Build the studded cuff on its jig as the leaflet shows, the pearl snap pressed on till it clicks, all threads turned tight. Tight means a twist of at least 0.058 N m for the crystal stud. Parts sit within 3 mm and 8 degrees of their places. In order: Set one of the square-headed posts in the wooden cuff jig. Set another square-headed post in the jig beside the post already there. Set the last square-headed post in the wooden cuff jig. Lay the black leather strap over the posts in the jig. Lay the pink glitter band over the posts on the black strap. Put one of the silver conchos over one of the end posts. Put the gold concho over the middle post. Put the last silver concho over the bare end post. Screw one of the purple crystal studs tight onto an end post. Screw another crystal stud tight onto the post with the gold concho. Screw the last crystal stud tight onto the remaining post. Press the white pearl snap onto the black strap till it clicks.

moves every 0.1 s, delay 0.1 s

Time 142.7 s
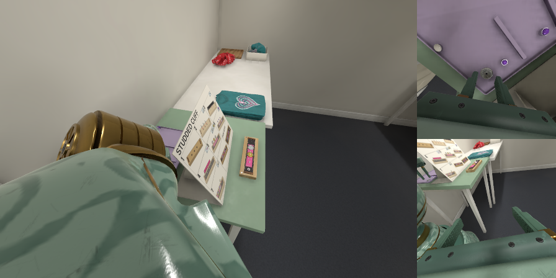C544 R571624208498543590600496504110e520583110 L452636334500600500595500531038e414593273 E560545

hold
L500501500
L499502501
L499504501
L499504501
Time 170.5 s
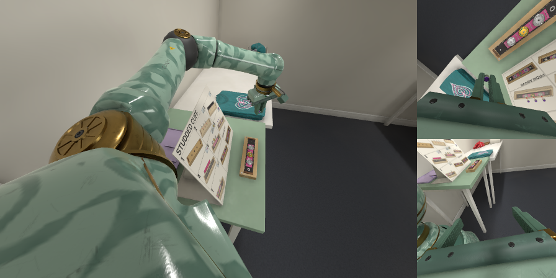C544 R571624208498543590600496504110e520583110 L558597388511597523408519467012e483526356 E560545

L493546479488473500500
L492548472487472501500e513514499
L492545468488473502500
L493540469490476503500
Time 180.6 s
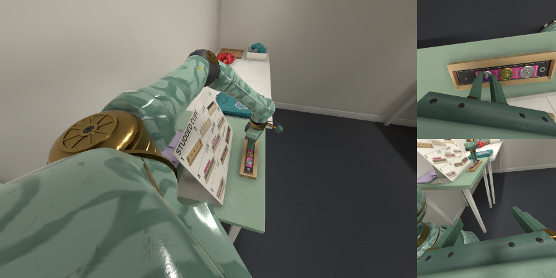C544 R571624208498543590600496504110e520583110 L553633370499600500447500415012e497535353 E560545

hold
L500500500
L500501500
L500502500
L499503500
hold
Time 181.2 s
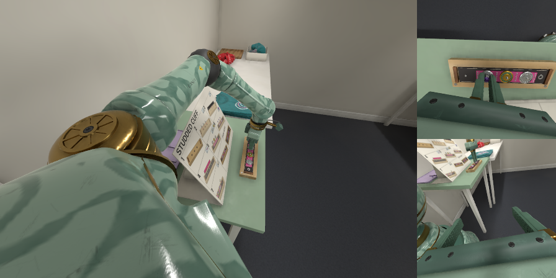C544 R571624208498543590600496504110e520583111 L553633371499600500454500411012e498535353 E560545

hold
L499502500500501500500
L499502500500517500500
L500502500500539500500
L500502500499552500500
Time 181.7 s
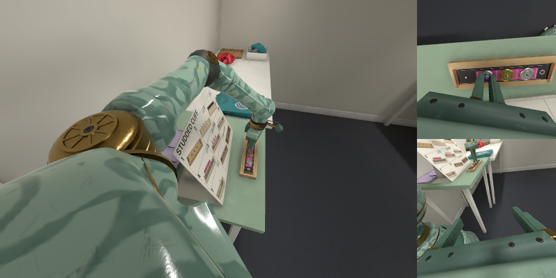C544 R571624208498543590600496504110e520583111 L553633370499600500439500421012e497536353 E560545

L500502500499556499500
L499501500499556499500
L499501500500556499500
L500501500500556500500
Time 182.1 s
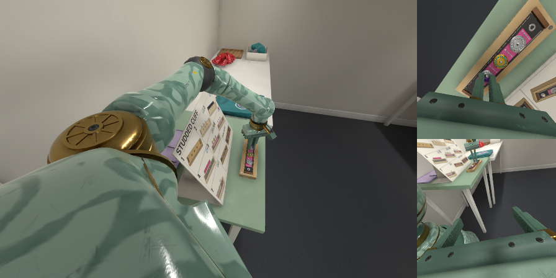C544 R571624208498543590600496504110e520583110 L553633370500600500400500491012e494540355 E560545

L500501500500556500500
L500502500499555500500
L499502500499556500500
L499501500500556500500
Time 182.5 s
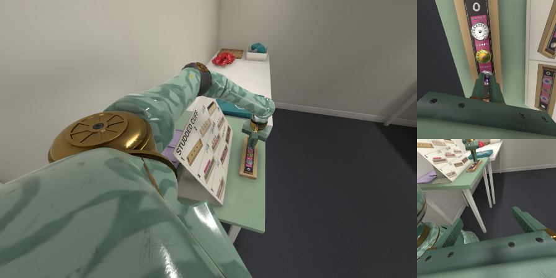C544 R571624208498543590600496504110e520583111 L553633370499600499426500568012e492544355 E560545

L499501500500556499500
L499501500500556500500
L499502500500555500500
L499501500500555500500
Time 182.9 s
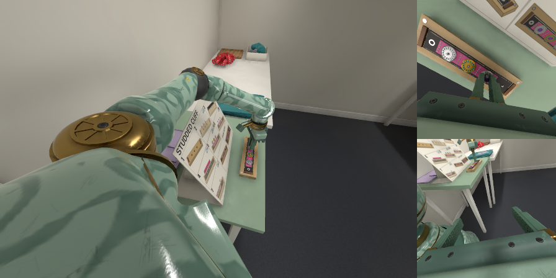C544 R571624208498543590600496504110e520583110 L553633370499600500501500600012e490547355 E560545

L499501500500556500500
L499501500500556500500
L499501501500556500500
L499501501500556500500
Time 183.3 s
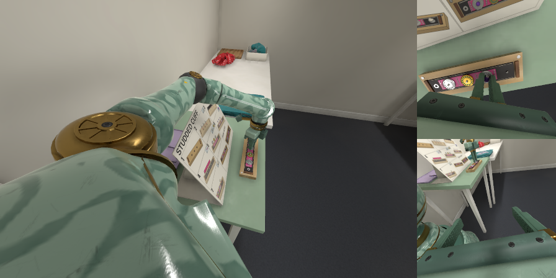C544 R571624208498543590600496504110e520583110 L553633370499600500574501567012e488550355 E560545

L499500501500556500500
L499500501500555500500
L499501501500554500500
L500500501500555500500
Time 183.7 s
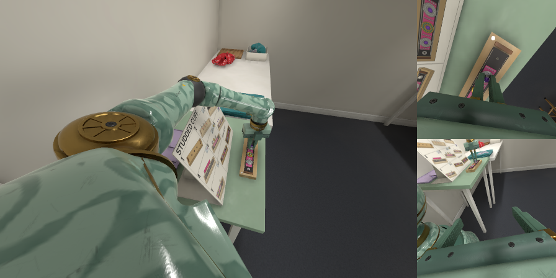C544 R571624208498543590600496504110e520583110 L553633370499600500599501490012e487553355 E560545

L500500501500556500500
L500501501500555499500
L500501501500555499500
L500500501501555499500
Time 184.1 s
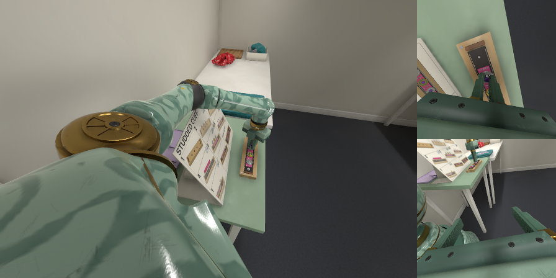C544 R571624208498543590600496504110e520583111 L553633370499600500559500419012e487556355 E560545

L500501501501554499500
L500501501500539500500
L500501501500516500500
L500501501500503500500
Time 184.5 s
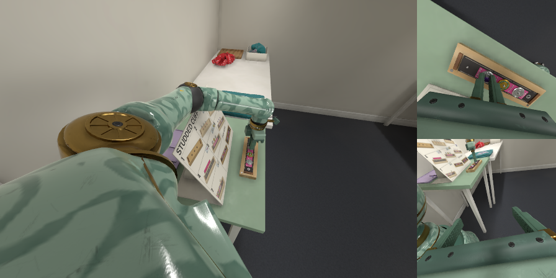C544 R571624208498543590600496504110e520583111 L553633370499600500497500400012e486558354 E560545

hold
hold
Le502493501
Le504486502
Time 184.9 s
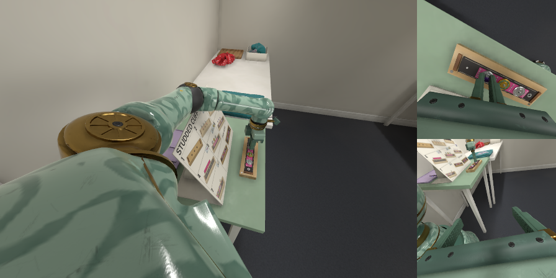C544 R571624208498543590600496504110e520583111 L553633370499600500497500400012e486558354 E560545

L500501500e505484502
Le505484502
Le506484502
Le507485501
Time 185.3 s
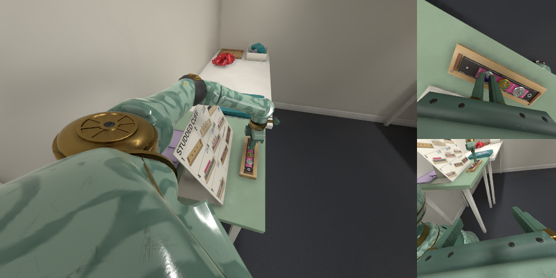C544 R571624208498542591600496504110e521583111 L553634370500600500497500400012e488552355 E560545

Le507487500
hold
hold
L500501500500500500510
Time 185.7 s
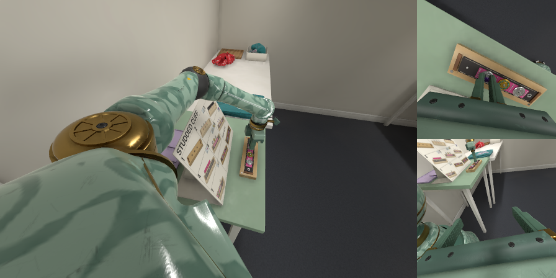C544 R571624208498543590600496504110e520583111 L553633370499600500497500400012e490547355 E560545

L500500500500500500508
L500499500500499500500
L500498500500483500500
L500498500500461500500
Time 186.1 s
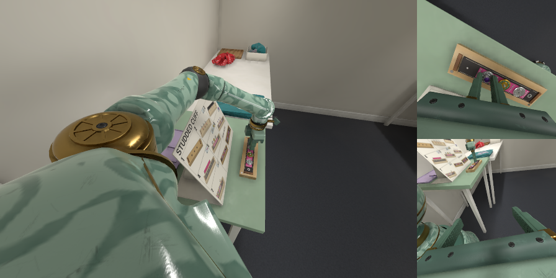C544 R571624208498543590600496504110e520583110 L553633370499600500501500400020e490547355 E560545

L500499500500449500500
L500499499501446500500
L500500499501445500500
L500500500500445500500
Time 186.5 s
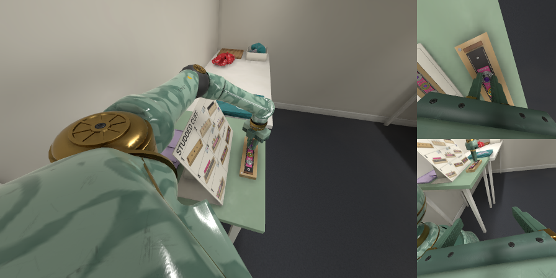C544 R571624208498543590600496504110e520583110 L553633370500600500569501428020e490545355 E560545

L499499500500445501500
L499499500500445501500
L500500500500445500500
L500500500500445500500
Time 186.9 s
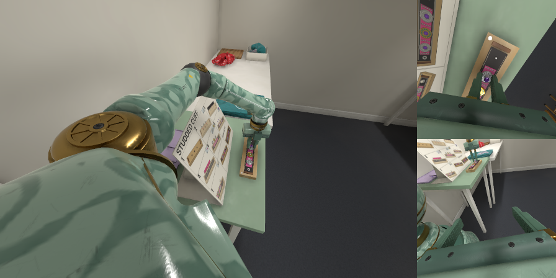C544 R571624208498543590600496504110e520583110 L553633370499600500600501502020e491544355 E560545

L500499499500445500500
L500500499500444500500
L500500499500444500500
L499500500500445501500
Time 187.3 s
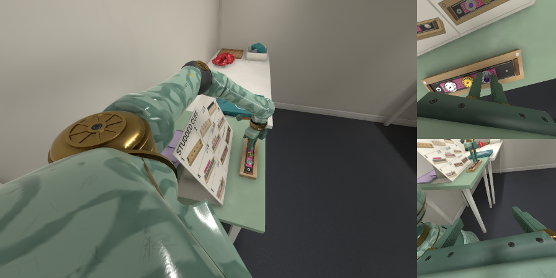C544 R571624208498543590600496504110e520583111 L553633370500600500565500576020e492543355 E560545

L500499500500445501500
L500499500500445500500
L499500500500445500500
L499500500500445500500
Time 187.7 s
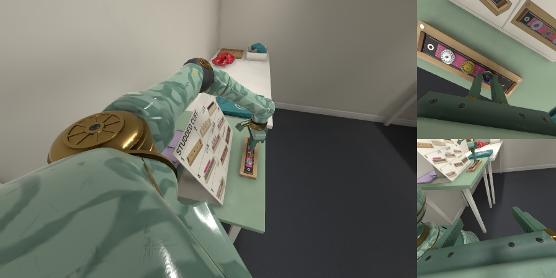C544 R571624208498543590600496504110e520583111 L553633370500600500488500599020e493541355 E560545

L500499500500445500500
L500499499500444500500
L500500499500445501500
L500500500500445501500
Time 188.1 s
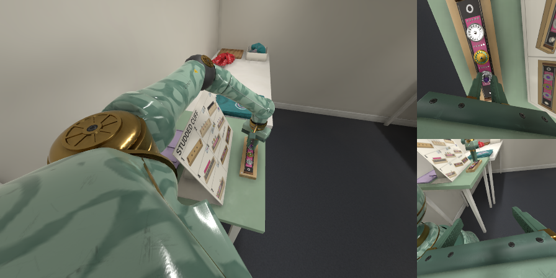C544 R571624208498543590600496504110e520583111 L553633370500600500418500558020e494539354 E560545

L500500500500444500500
L500499500500444500500
L499499499500445500500
L499500500500445500500
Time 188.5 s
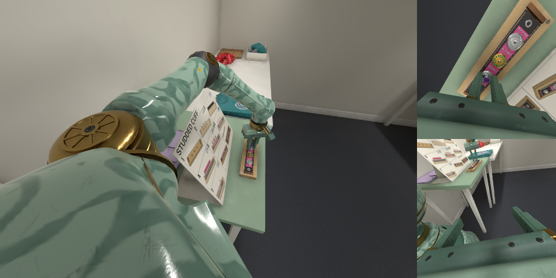C544 R571624208498543590600496504110e520583111 L553633370499600500402499478020e497537353 E560545

L500500500500445500500
L500500500500446501480
L500499500501462501500
L500499500501484500500
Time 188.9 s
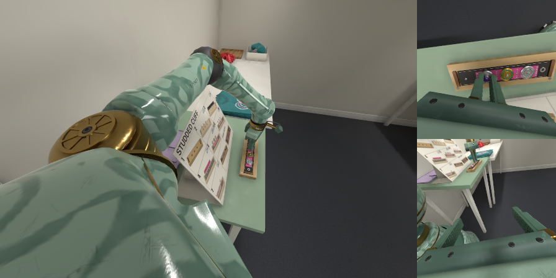C544 R571624208498543590600496504110e520583110 L553633370499600500447499415012e499534352 E560545

L499499499500497500500
L499500500
L500501500
L500502500
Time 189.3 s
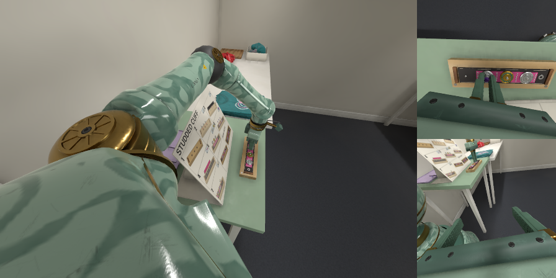C544 R571624208498543590600496504110e520583110 L553633370499600500454500411012e500533352 E560545

hold
L499503500
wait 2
L499502500500517500500
L500502500500539500500
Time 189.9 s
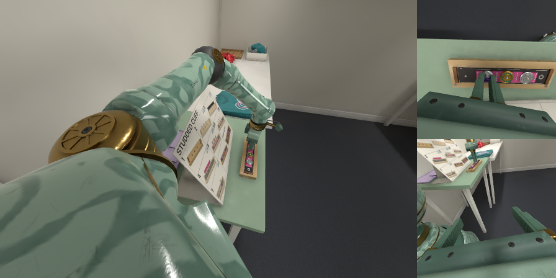C544 R571624208498543590600496504110e520583111 L553633371499600500451500413012e500533352 E560545

L500502500500552500500
L500502500499556499500
L499501500499556499500
L499502500500555500500
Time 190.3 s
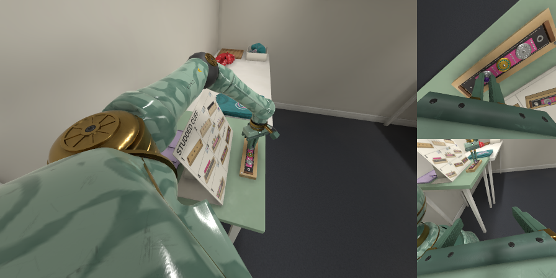C544 R571624208498543590600496504110e520583111 L553633371500600500404500471012e496537354 E560545

L500502500500556500500
L500502500500556500500
L499501500499556499500
L499501500499556500500
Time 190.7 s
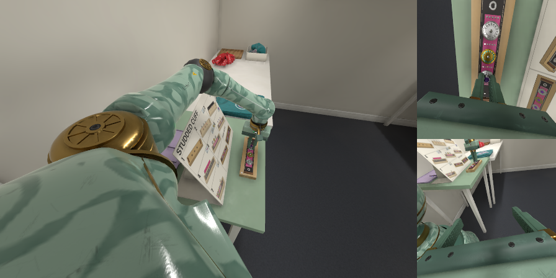C544 R571624208498543590600496504110e520583111 L553634370499600500414499551012e494541355 E560545

L499501500500556500500
L500501500500557500500
L500501500500556500500
L500501500500555499500
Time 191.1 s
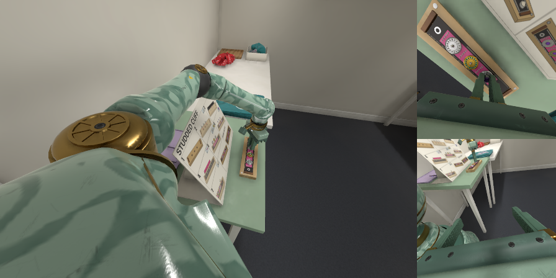C544 R571624208498543590600496504110e520583111 L553634370499600500480500598012e491545355 E560545

L499501500500555499500
L499501500500556500500
L499501500500556500500
L499500500500556500500
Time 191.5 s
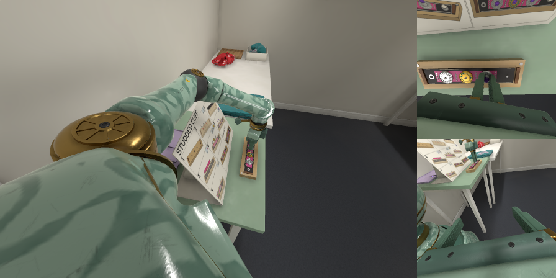C544 R571624208498543590600496504110e520583111 L553634370499600500559500581012e489549355 E560545

L499500501500556500500
L500501501500555500500
L500500501500555500500
L500500501501555499500
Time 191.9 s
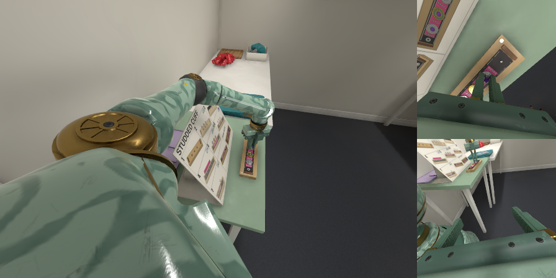C544 R571624208498543590600496504110e520583111 L553634370499600500599501510012e488552355 E560545

L499500501500555499500
L499501501500555500500
L500501501501556500500
L500501501501555500500
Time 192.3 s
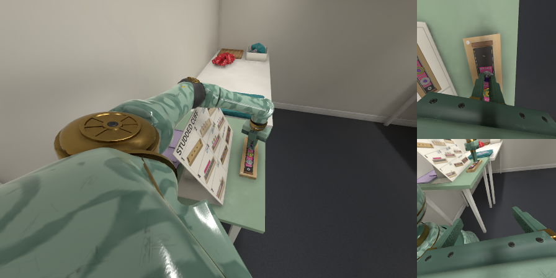C544 R571624208498543590600496504110e520583111 L553634370499600500575501433012e487554355 E560545

L500501501500555500500
L500501501500554500500
L500501501500538499500
L500501501500517499500
